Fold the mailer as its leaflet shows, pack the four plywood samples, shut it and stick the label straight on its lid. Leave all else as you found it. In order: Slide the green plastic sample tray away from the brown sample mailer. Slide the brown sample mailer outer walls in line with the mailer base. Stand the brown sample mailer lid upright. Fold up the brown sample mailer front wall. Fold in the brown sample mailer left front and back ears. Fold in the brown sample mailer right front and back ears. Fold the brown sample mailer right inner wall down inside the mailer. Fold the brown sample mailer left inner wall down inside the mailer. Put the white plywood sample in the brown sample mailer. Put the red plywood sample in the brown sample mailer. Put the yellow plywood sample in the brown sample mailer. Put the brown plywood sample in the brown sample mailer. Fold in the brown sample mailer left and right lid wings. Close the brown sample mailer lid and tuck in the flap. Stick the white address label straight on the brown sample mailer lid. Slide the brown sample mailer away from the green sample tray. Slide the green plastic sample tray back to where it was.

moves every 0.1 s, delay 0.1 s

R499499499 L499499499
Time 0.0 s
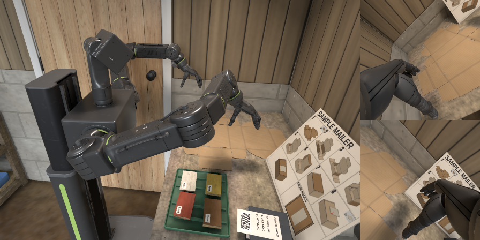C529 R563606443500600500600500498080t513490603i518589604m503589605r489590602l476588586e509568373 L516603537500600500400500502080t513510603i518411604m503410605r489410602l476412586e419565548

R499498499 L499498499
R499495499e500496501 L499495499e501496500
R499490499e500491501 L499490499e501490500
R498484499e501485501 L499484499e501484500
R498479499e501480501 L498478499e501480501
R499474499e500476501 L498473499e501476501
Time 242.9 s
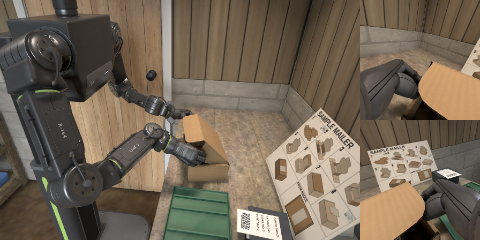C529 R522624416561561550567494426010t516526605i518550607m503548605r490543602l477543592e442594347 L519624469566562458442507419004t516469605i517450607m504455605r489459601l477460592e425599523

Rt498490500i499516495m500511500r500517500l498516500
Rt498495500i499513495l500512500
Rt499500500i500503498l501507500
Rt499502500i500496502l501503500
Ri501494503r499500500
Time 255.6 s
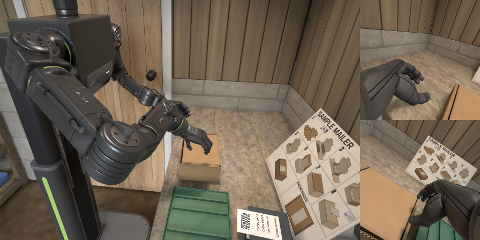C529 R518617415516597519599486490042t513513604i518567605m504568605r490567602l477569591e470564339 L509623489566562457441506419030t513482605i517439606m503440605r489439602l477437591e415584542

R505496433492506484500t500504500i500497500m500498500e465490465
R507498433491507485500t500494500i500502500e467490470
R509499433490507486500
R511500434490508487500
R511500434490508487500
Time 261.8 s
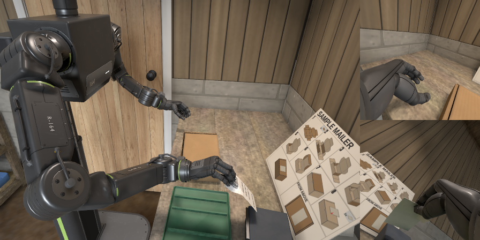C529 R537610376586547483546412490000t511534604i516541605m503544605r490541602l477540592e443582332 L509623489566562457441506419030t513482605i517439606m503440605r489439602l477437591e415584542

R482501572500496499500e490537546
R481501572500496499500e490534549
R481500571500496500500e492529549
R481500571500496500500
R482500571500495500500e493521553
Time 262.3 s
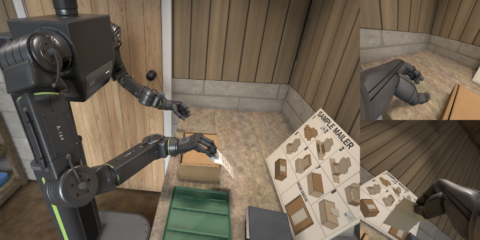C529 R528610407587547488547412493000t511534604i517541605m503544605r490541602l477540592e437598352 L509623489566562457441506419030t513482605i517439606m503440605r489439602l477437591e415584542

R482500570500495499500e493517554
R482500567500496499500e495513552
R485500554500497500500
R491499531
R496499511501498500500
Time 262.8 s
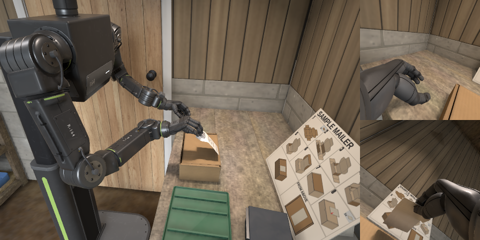C529 R520610437588547492546411496000t511534604i517541605m503544605r490541602l477540592e434605374 L509623489566562457441506419030t513482605i517439606m503440605r489439602l477437591e415584542

hold
R499500498i500491496m501495497
R499500499500500500500
R500503497502498500500 L504498494502506501500t500495500i500506500m500505500r500505500l500505500
R502508491505495499500 L514495483506516504500
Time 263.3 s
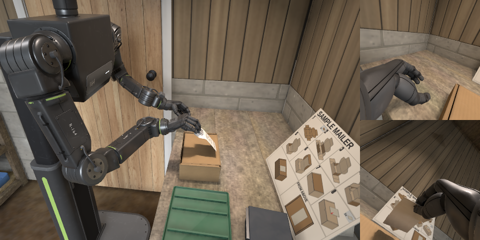C529 R519610440588547494547412496000t512534604i517541605m504544604r490541602l477540592e434606376 L509623489566562457441506419030t513482605i517439606m503440605r489439602l477437591e415584542

R504512488506494499500 L523492473510525506500t500495500i500506500m500505500r500505500l500505500
R504513490505495499500 L528490468512530507500t500495500i500506500m500505500r500505500l500505500
R500513495 L529490466513532507500i500506500m500505500r500505500l500505500
R494513499 L528489467513532507500t500495500i500506500m500505500r500505500l500504500
R489514500 L528489467513532507500t500495500i500506500m500505500r500505500l500504500
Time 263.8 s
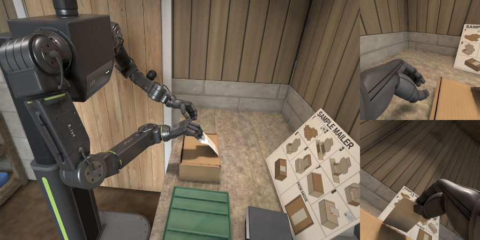C529 R521615437589546502546412493000t512534604i517542605m504544604r490541602l477540592e435605371 L518621479544573447417509444014t513475605i517449606m503447605r489447602l477445591e431581546

R486515500 L527488467512532508500t500495500i500507500m500505500r500505500l500504500
R487516500 L527489466512531508500t500495500i500506499m500505500r500505500l500504500
R488517500 L526490465512530507500t500495500m500505500r500505500l500504500
R490517501 L522493465511526506500t499495500m500505500r500505500l500504500e550488479
R491517500 L517497465511520504500t500497499m500501500l500505500e543494475
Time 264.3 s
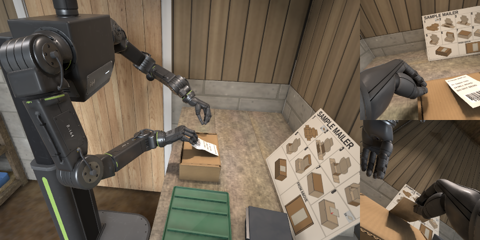C529 R516622437589546502546412493000t512534604i517542605m504544604r490541602l477540592e432606372 L530618465510586449401505488000t513468605i517458605m503455605r489455602l477451592e456575544

R493513500 L510501465510513503500t501488495i500507497m500503498
L504506465509507501500t503475487i499515494m500506496
L500508468508503500500t506465477i498522489m501510494
L498508472507500499500t507465476i497523488m501510495
R499500499 L498506479505500499500t508468478i498523487m502509495
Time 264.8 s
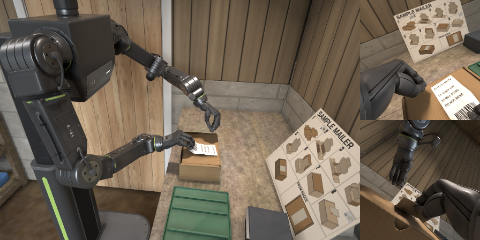C529 R514627438589546502546411494000t512534604i517542605m504544604r490541602l477540592e431606373 L535619451496592462400500508000t511460602i517458606m502459604r489458602l477456592e470576532

L499503487t508471479i498520488
hold
Lt507473480i497518489
hold
hold
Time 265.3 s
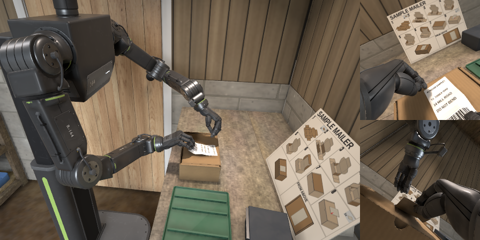C529 R514627438589546502546412494000t512534604i517542605m504544604r490541602l477540592e431606373 L535621445497594466400500508000t511454600i518462604m502458604r489458602l477456592e473579527

R499499501500502500500t503511496m500494497
R499499501500505500500 Lt507476482
R499499502500507500500 Li498516490
R499500502500507500500
R499500502500505500500e496502512
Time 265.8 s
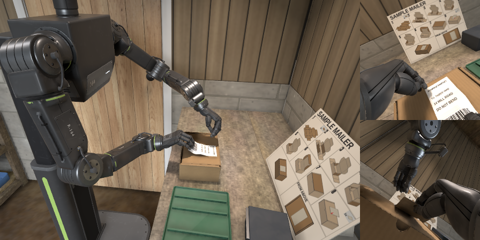C529 R514627438589546497546412491000t512534604i517542605m504544604r490541602l477540592e431606375 L535621445497594466400500508000t511452599i517463603m502459604r489458602l477456592e473579527

Li498516491
hold
hold
L497508484503500499500i498517490
L495517471505499499500
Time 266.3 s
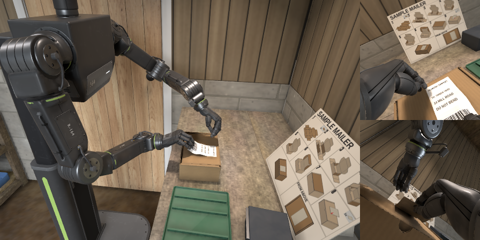C529 R514627438588546495546412489000t512534604i517542605m504544604r490541602l477540592e430607379 L535621445497594466400500508000t511452599i517462604m502459604r489458602l477456592e473579527

L493521464506500499500
R499499498 L494520469505500499500
L495516480
L496514490
L497511496
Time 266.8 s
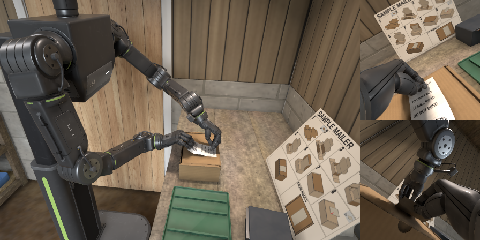C529 R514627438588546495546412489000t512534604i517542605m504543604r490541602l477540592e430607378 L534630433498596472400500508000t511452599i517463603m502459604r489458602l477456592e475585515

L498511499
hold
Lr500498501
L497507499
hold
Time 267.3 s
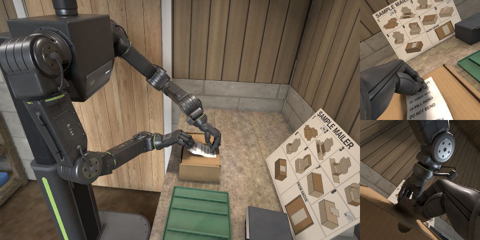C529 R514627438589546495546412489000t512534604i517542605m504543604r490541602l477540592e430607378 L534631433499596473400501509000t511452599i517463603m502460603r490461600l477456591e475586514

hold
Rt503509497i500493497m500497497
Rt501503499i500498499m500499499
Rt500499500i500501500m500501500r500501500l500501500
Rt500498500r500502500l500502500 Lm502508496
Rt500498500i500502500m500502500r500503500l500503500
Rt500497500i500503500m500503500r500503500l500503500
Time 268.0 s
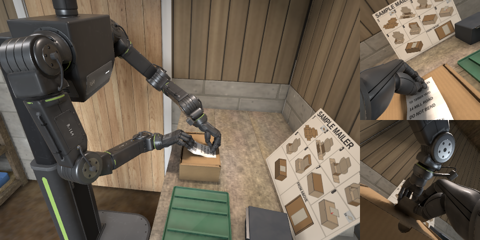C529 R514627438588546495546412489000t512532604i518543605m504544604r490542602l477541592e430607378 L534632433499596473400501509000t511452599i517463603m502460603r490461600l477456592e475586514

Rt501495500i500507500m500505501r500507500l499505500
Rt501494500i500507500m500505501r500508500l499509500
Rt502494500m500504501
Ri500503500l500506500
Rt502497500l501504500
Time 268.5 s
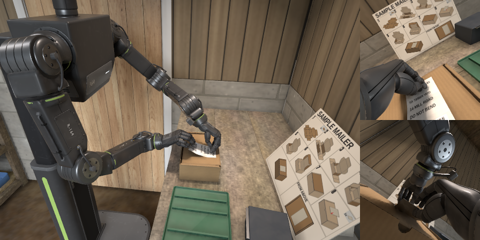C529 R514627438588546495546412489011t511526604i518550605m504550605r490550602l476550591e430607378 L534632433499596473400501509000t511452599i517463603m503460603r490461600l477456592e475586514

Rt502498501
Rt502499501
Rt502500501m500501500
Rt502501500
Rt502502500
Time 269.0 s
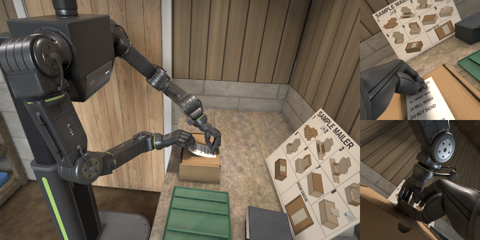C529 R514627438588546495546412489016t512523605i518551605m504551605r490551602l477554592e430607378 L534632433499596473400501509000t511452599i517463603m503460603r490461600l477456592e475586514

Rt502502500
Rt502502500
Rt500502500
R501500499t499502500
hold
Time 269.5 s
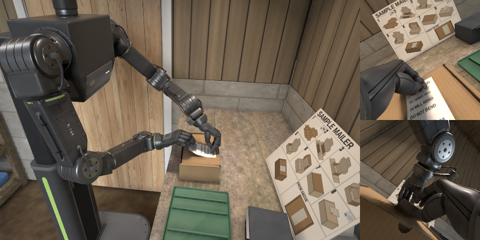C529 R514627438588546495546412489013t514525605i518551605m504552605r490551602l477554592e430607378 L534632433499596473400501509000t511452599i517463603m503460603r490461600l477456592e475586514

hold
hold
hold
R498500500
R495498500
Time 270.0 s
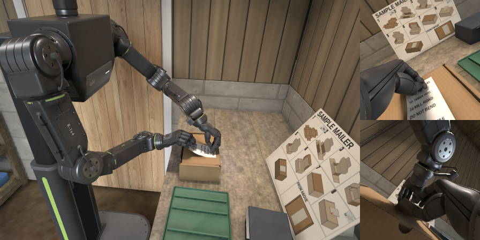C529 R514627438588546495546412489012t513527605i518551605m504552605r490551602l477554592e430607379 L534632433499596473400501509000t511452599i517463603m503460603r490461600l477456592e475586514

R491496500e489502501
R486494501e482503502
R482493501e480503501
R480493502
R481494501
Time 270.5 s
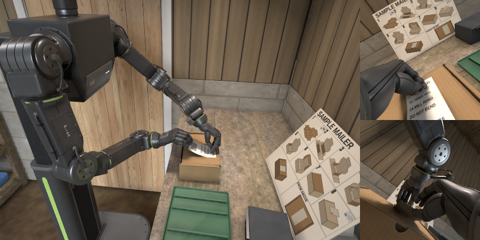C529 R510625439588546495546412490012t513527605i518551605m504552605r490551602l477554592e425608379 L534632433499596473400501509000t511452599i517463603m503460603r490461600l477456592e475586514

R487496501
hold
hold
hold
R515501496499499509500
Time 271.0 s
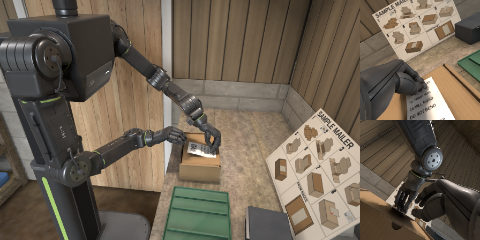C529 R505624439588546495546412490012t513527605i518551605m504552605r490551602l477554592e421608378 L534632433499596473400501509000t511452599i517463603m503460603r490461600l477456592e475586514

R529503493498498518500
R537505492498498523500
R534508493498497521500
R524513496499498514500
R514517497
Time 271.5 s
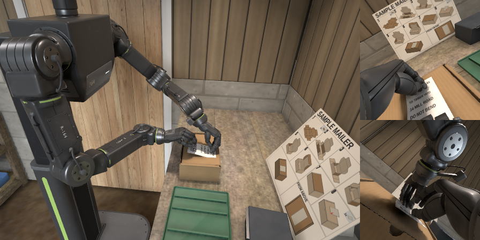C529 R516626437576565494564424493012t513527605i518552605m504552605r490551602l477554592e424608378 L534632433499596473400501509000t511452599i517463603m503460603r490461600l477456592e475586514

R501514499
R490508500500500501500
R483504501
R482502501t499494501
R487503501t499493501 L497505499
